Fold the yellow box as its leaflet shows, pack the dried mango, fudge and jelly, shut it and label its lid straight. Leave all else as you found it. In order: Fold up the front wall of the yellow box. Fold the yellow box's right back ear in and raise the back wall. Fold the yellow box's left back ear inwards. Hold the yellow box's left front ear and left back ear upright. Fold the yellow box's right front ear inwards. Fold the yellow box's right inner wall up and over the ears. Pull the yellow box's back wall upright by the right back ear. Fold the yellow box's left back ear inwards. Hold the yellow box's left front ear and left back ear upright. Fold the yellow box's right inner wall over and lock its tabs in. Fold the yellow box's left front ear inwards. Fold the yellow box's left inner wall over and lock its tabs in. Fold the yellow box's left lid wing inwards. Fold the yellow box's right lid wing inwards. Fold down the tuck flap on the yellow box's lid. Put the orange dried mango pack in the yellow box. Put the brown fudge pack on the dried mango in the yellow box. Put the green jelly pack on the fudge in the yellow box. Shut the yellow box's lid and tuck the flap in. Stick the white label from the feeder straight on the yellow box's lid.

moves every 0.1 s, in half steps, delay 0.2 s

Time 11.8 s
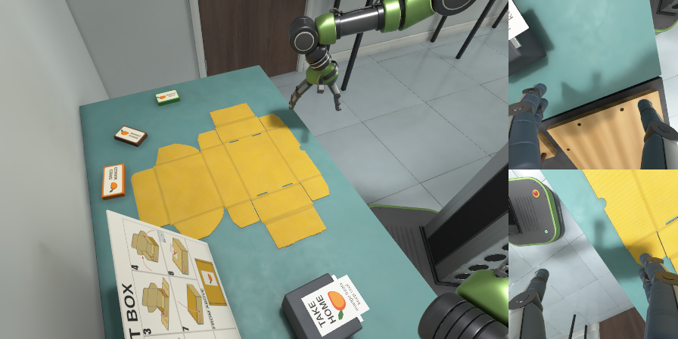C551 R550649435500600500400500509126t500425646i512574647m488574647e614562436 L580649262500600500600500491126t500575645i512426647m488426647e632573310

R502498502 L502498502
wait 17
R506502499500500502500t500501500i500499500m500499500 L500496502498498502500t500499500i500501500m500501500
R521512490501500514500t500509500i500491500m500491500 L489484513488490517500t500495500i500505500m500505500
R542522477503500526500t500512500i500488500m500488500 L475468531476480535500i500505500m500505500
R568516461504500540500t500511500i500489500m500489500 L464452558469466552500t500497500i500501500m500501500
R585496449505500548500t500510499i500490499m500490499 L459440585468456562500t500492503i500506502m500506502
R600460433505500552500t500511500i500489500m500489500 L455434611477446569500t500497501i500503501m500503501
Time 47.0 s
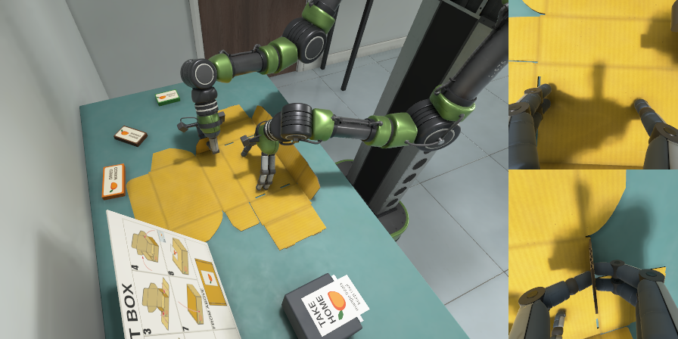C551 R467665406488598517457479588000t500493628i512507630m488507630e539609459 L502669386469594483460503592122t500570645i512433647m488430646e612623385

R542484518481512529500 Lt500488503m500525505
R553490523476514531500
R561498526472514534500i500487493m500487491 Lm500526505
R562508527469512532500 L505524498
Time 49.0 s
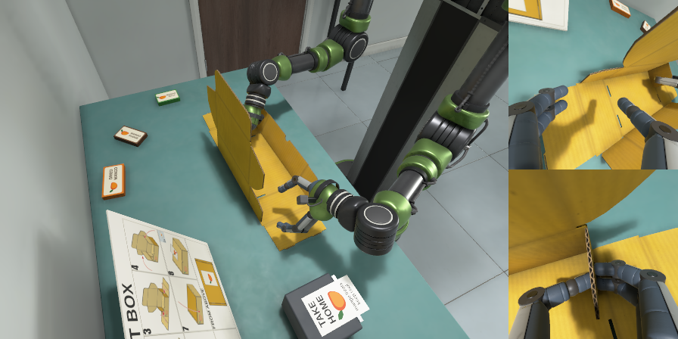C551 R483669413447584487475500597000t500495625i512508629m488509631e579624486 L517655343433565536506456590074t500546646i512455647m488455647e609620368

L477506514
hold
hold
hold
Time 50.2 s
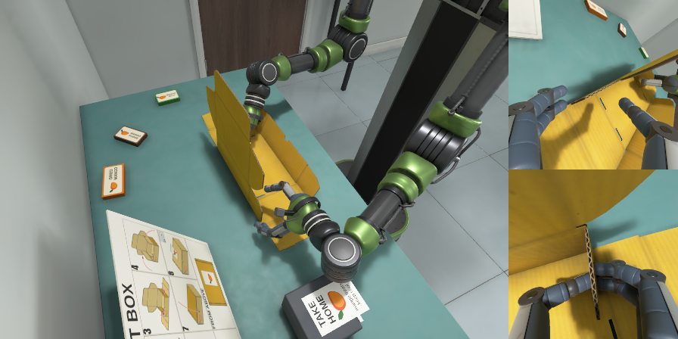C551 R482669413447584487475500597000t500495625i512508629m488509630e579624485 L508657345435558549518450584075t500546646i512455647m488454647e602618362

L457500549
L468500565
L483500560500498500500
L515502546
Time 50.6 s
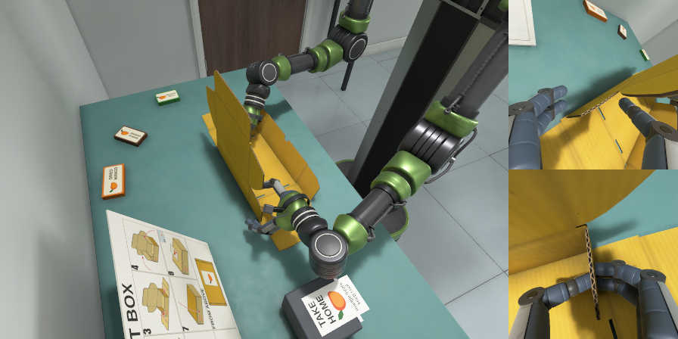C551 R482669413447584487475500597000t500495625i512508629m488509630e579624485 L502657351435558549518450584075t500546646i512455647m488454647e600617363

L547506538500494500500
L564510543499490497500
L564512554496486494500
L545514572493480491500
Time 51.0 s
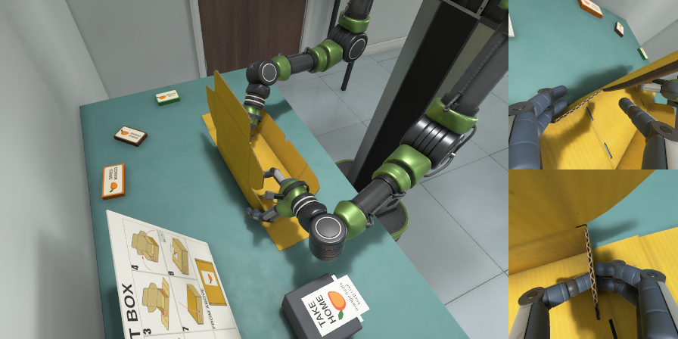C551 R482669413447584487475500597000t500495625i512508629m488509630e579624485 L507658357434558547516450585075t500546646i512455647m488454647e607621370

L524516585490476487500m500501500
L498516595488472486500
L477514594487468486500m500502500
L454510587488464488500
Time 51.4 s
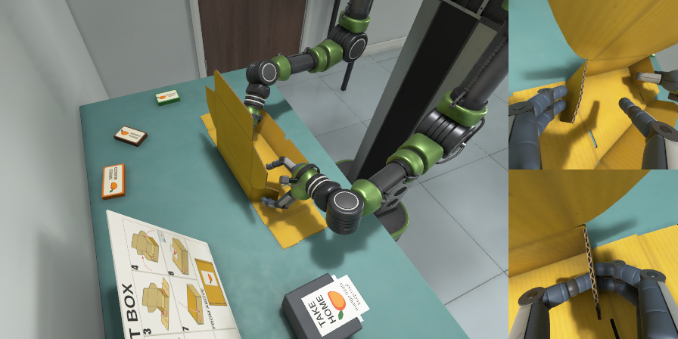C551 R482670413447584487475500597000t500495625i512508629m488509631e579624485 L512661371432566533499455589076t500546646i512454647m488452646e621624382

L435510579491464492500m500504500
L417512566495472496500i500508501m500509501
L408512552499482497500i500513502m500515502
L423510532502490501500i500517502m500515502
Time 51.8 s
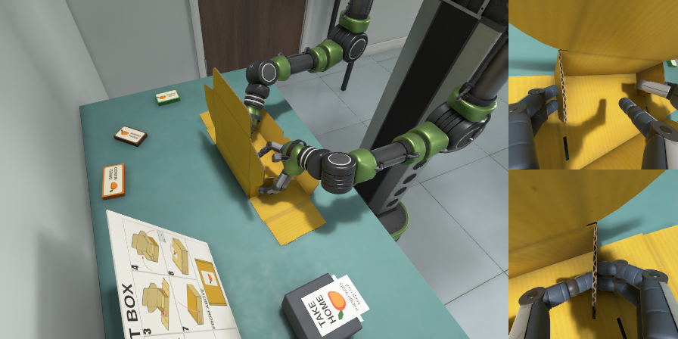C551 R482670414447584487476500597000t500495625i512512632m488509631e579624485 L503662382431571514479462590082t500546646i512445645m488450646e627624386

Lt500507500i500507502m500497501
Lt500515500i500493502m500483500
Lt500522499i500480501m500474499
Lt500520500i500471499m500475499
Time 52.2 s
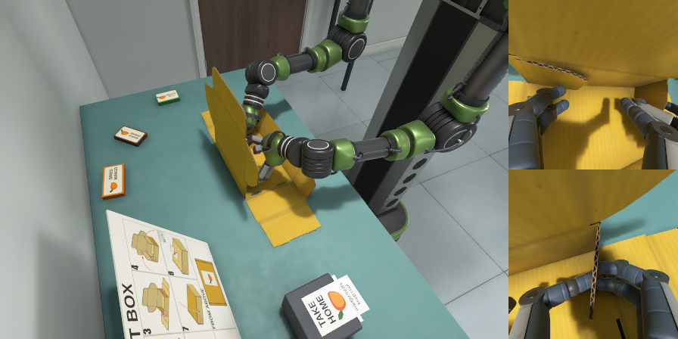C551 R481670413447584487477500597000t500495625i512513632m488509631e579624485 L496662385431571512476461589089t500555646i512451648m488448648e622624385

Lt500516500i500471497m500477498
Lt500514499i500478495m500480497
Lt500511497i500489495m500479494
Lt500510496i500493496m500478492
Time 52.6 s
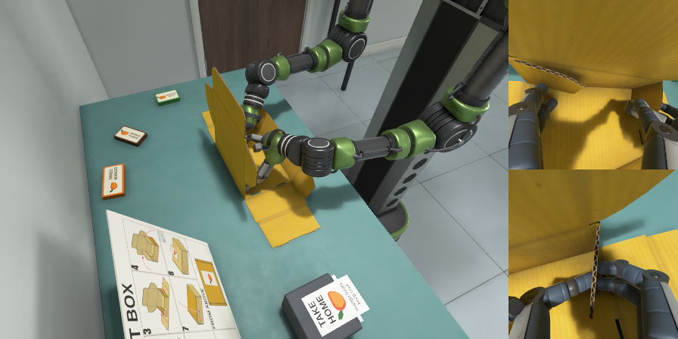C551 R481670414447584487476500597000t500495625i512512632m488509631e578624485 L496661385430571512476461589125t500571647i512421646m488438650e621624385

L504512495t500508496m500476490
L529502493502504501500t500507497i500497497m500475489
L558490486504506502500t500505498i500498498m500475489
L582476472504512500500t500502499i500500499m500479490
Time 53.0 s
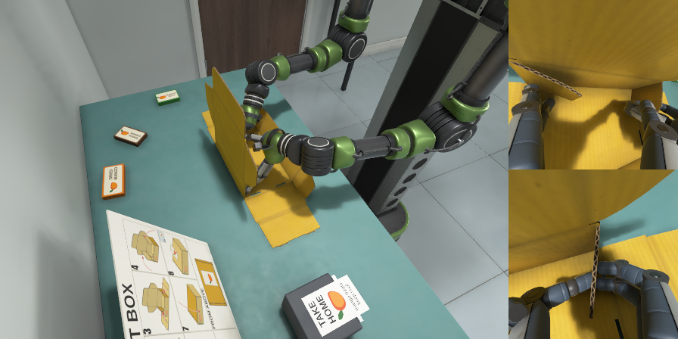C551 R481670414447584487476500597000t500495625i512512632m488509631e579624485 L497660384430571511476462589126t500580644i512417644m488424646e622624385

L591460456504520502500t500499500i500502500m500495498
L580446432505528504500t500496501i500502500m500510505
L573440422510530502500t500495502i500501500m500515507
L582422452522512494500i500499498
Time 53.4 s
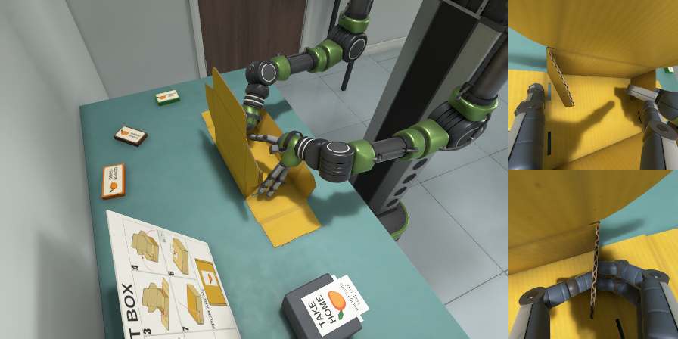C551 R482670413447584487476500597000t500495625i512512632m488509631e579624485 L509655379431570519483459590126t500580644i512424647m488413641e629624387

L599404497534488482500t500497501m500506502
L619396538551464468500i500496497
L623396558564450458500i500495497
L611416561577442453500i500495497
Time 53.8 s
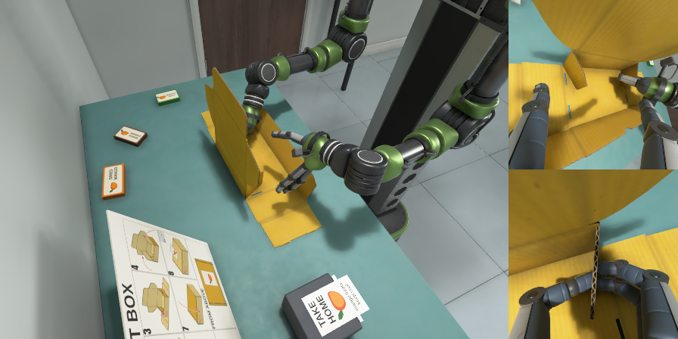C551 R482670413447584487476500597000t500495625i512512631m488509631e579624485 L524642375435570530479446582126t500575645i512427649m488425646e635623392

L591440557586438452500
L560478543592438455500
L529510530594438458500
L493550510597440461500
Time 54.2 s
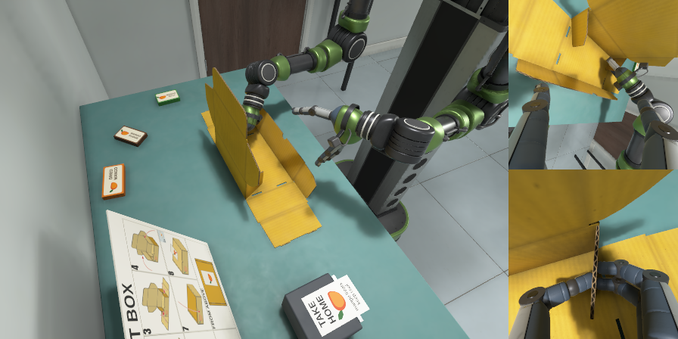C551 R482670413447584487476500597000t500495625i512512631m488509631e578624485 L541631385443569544437429531126t500575645i512428649m488426646e651618404

L465582491596442465500
L438612471591444470500
L422626458583450475500
L427614458563460481500
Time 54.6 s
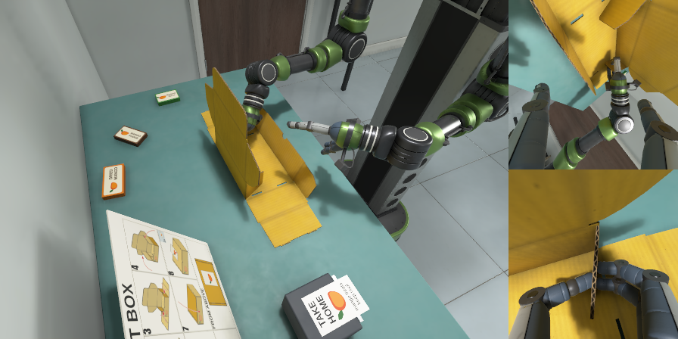C551 R482670413447584487476500597000t500495625i512512631m488509631e578624485 L535643385438553558424442472126t500575645i512428649m488426646e655617406

L441588466542474488500
L465552480522486494500
L482524490
hold
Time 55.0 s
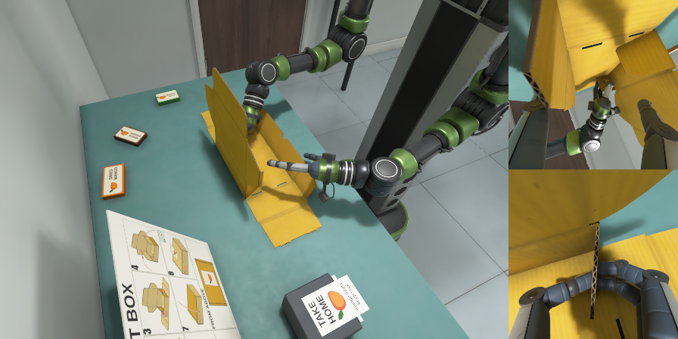C551 R482670413447584487476500597000t500495625i512512631m488509631e579624485 L526657379433542561426457448126t500575645i512428649m488426646e648620400

Li500494496
Li500493495
Li500492493
L484500502504500495500i500492492
L454500506513502490500i500497496
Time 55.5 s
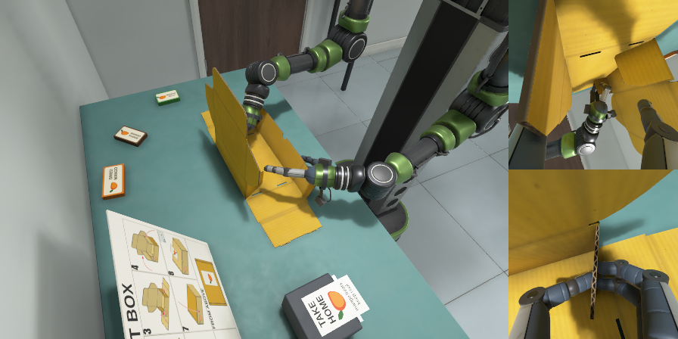C551 R482670413447584487476500597000t500495625i512512631m488509631e579624485 L526657379432542560426457448126t500575645i512425648m488426646e647620399

L439498506527504483500i500502500
L440496502539504475500i500504503
L460498498543504471500i500505503
L477502497537502475500i500504503
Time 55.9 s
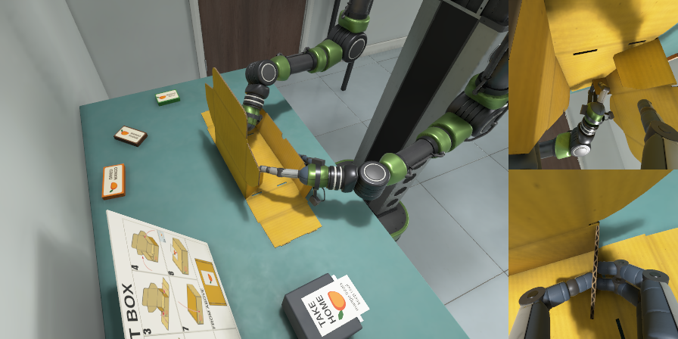C551 R482670413447584487476500597000t500495625i512512631m488509631e578624485 L520657380436540565423466445126t500575645i512423644m488426646e641622394

L493512497525502482500i500503502
L502524501
L504528502i500502501
L504528502502500494500
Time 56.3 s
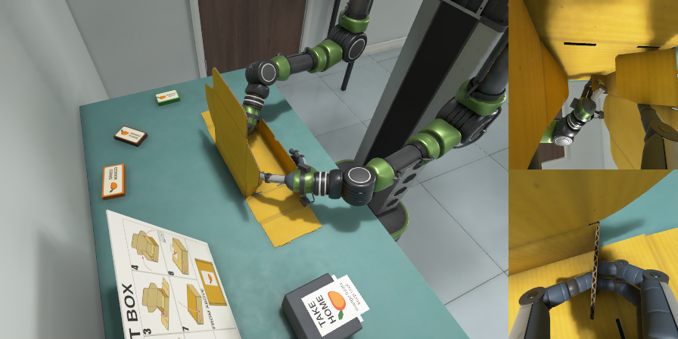C551 R482670413447584487476500597000t500495625i512512632m488509631e578624485 L516657380442534574420487442126t500575645i512427647m488426646e636623391

hold
L503524499i500500499
Li500499499
Lt500497502
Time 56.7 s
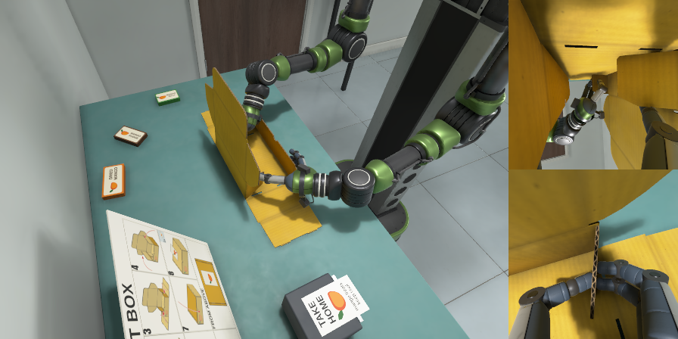C551 R482670413447584487476500597000t500495625i512512632m488509631e578624485 L516657380441535573420485443126t500577644i512428648m488426646e635623391

R496502498500500500500 Li500498499
Lt500496502
Lt500495502
Li500499500
R498502499500500500500 Lt500495502
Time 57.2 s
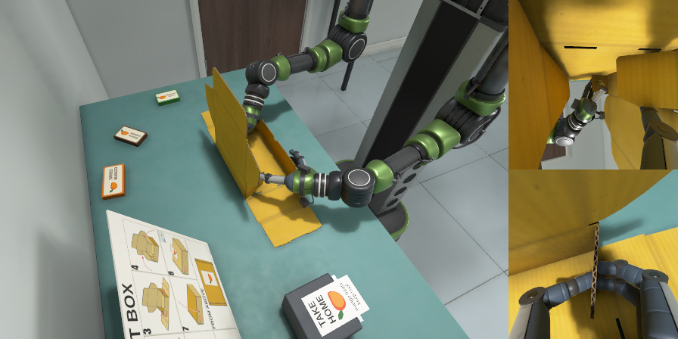C551 R482670413447584488477500597000t500495625i512512632m488509631e578624485 L516657380441535573420484442126t500577645i512426646m488426646e636623392

hold
Lt500495502
hold
R498502499500500500500
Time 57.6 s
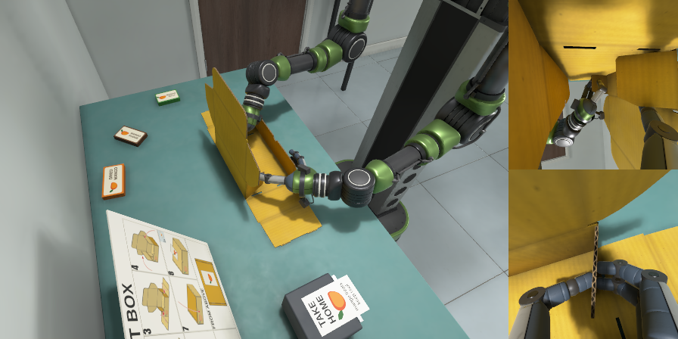C551 R482670414447584489478499598000t500495626i512511632m488509631e578624485 L516657380441535573420484442126t500576645i512425646m488426646e636623392

Lt500495502
hold
hold
hold
Rt500507496i500490495m500492495 L504526502t500495502i500501500m500501500
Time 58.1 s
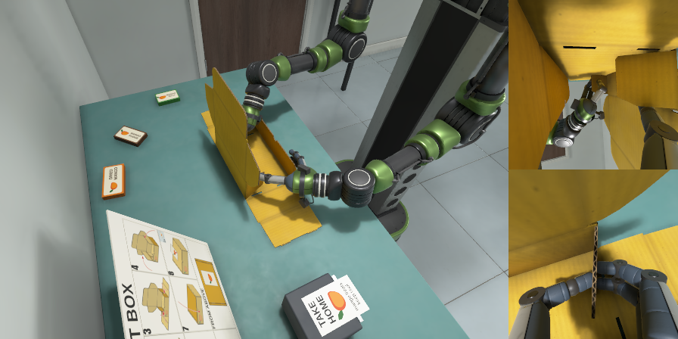C551 R482669414447584489479499598000t500495626i512511632m488509631e578624485 L516657380441535573420484442126t500575645i512426646m488426646e636623392

Rt500501500i500499500m500499500 L504528502
R503506499498496499500t500499500i500501500m500501500 Li500502500
R504508500496492498500t500497500i500503500m500503500 Lt500494502
R506496501t500496499i500504499m500504499
R510476502t500492500i500507499m500508499
R525438507t500482502i500513499m500515500 Li500499500
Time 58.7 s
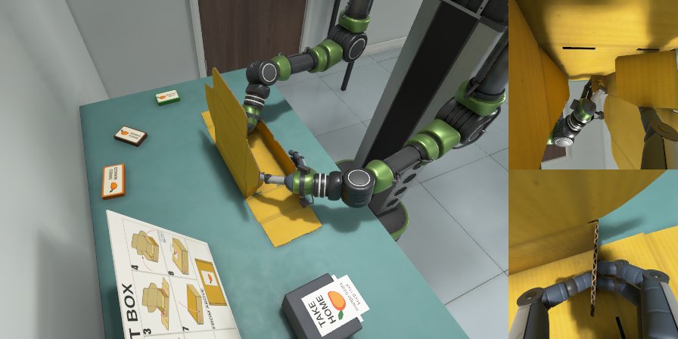C551 R483669414448584486476501597005t500491626i512514632m488512631e579624485 L516658380441535573420484442126t500575645i512428647m488427646e636623392

R547410516499500497500t500476506i500519501m500521502
R565390541496498489500t500472516i500524512m500525513
R575386569491496481500t500480516i500521514m500521514
R581390596485492469500i500513511m500513511
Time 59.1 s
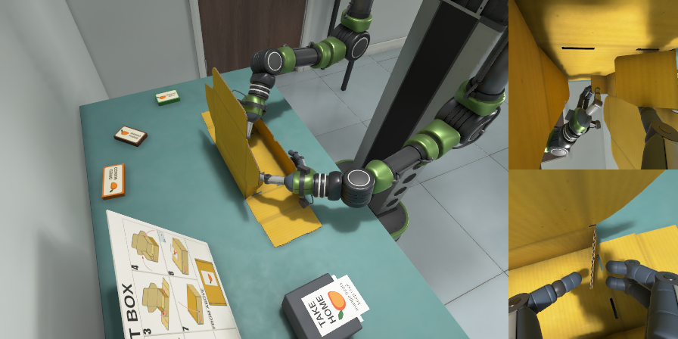C551 R489657416449585485475502597046t500468633i512532635m488531635e583624488 L516658380441535573420484442126t500575645i512426646m488427646e636623392

R584398613476488459500t500493505i500505505m500506505
R591414622463484449500
R593436618449478441500 Li500500501
R578488597431474438500
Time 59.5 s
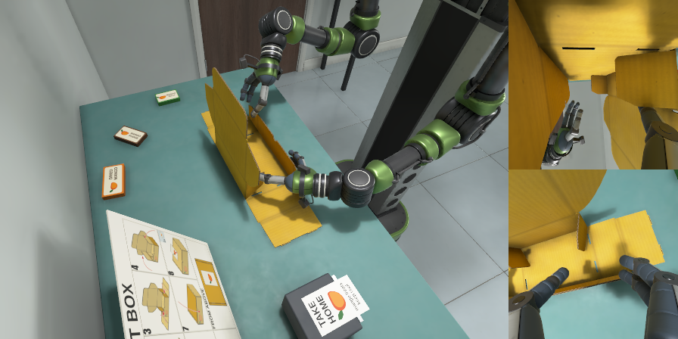C551 R503640433468590472472519594074t500454645i512545646m488545646e592623490 L516658380441535573420484442126t500575645i512427646m488427646e636623391

R551540568419474441500
R517594531417480451500 Lt500494503
R490622502426486466500
R480612487446492479500
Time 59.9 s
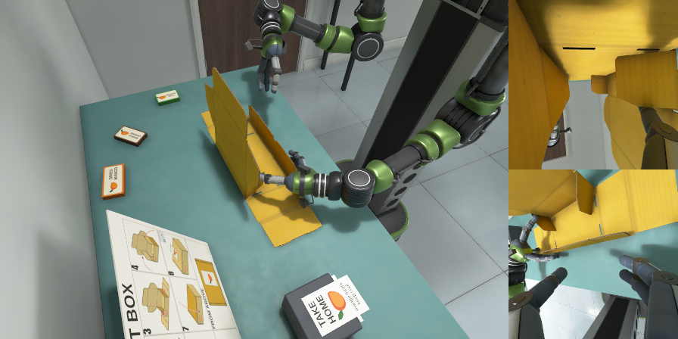C551 R514643445502576435473563573075t500453645i512545647m488546647e593623486 L516658380441535573420484442126t500575645i512426647m488427646e636623391

R480582485468496488500 Li500500499
R488546488
R494522493494500498500
hold
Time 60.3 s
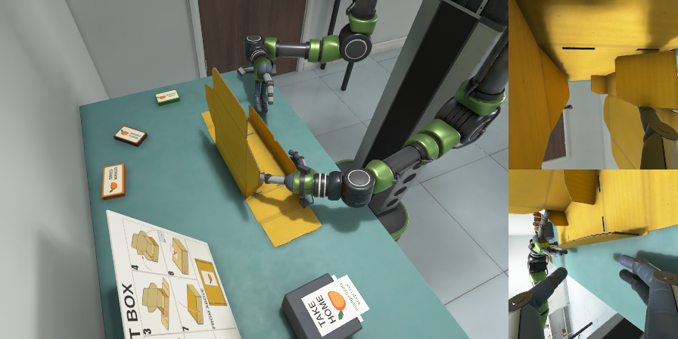C551 R512658443512557418478582553075t500453645i512545647m488546647e585624486 L516658380440535572420484442126t500575646i512427647m488427646e636623392

hold
hold
hold
Lt500493502
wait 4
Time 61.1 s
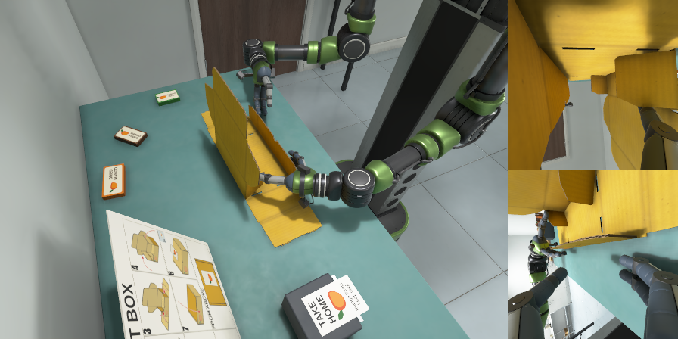C551 R512658443512556418478582553075t500453645i512545647m488546647e584624486 L516658380441535573420484442126t500574645i512426646m488427646e636623392

R497502497
L504526502509500489500t500494503
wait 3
R472502488
R445502476 L504528502
R426500466502500501500 L504530502
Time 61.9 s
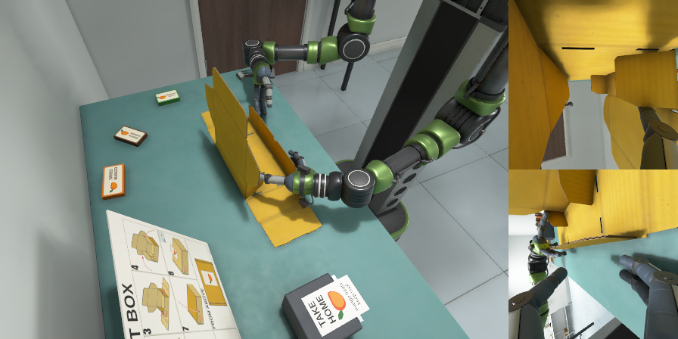C551 R511659442512556418478582553075t500453645i512545647m488546647e584624486 L516658380440534573420484442126t500575646i512426646m488427646e636623392

R420500459504498500500
R430500446511494500500 Li500500501
R443502430519490502500 L506530502
R464502412528484506500
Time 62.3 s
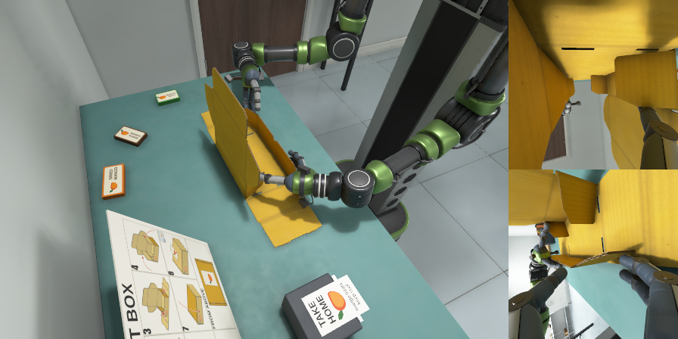C551 R499659437513557419478581554075t500453645i512545647m488546647e572623487 L516658380440534573420483442126t500575646i512426646m488427646e636623391

R483504403534480506500 Li500501500
R506506400542476509500 Li500501500
R525508402544474510500 Lt500492503i500501500
R545506411539476510500
